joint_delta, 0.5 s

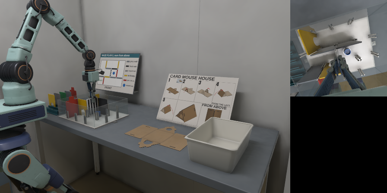R joints -20 24 -27 121 18 39 -19, 437 -24 114, 0 0 -100, 0 -100 0, 3. Torso joints 354. Base. Camera -366 -1081 427, 77 60 -23, 61 -79 -2

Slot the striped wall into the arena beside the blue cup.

R504510506502507489495497 B500500500
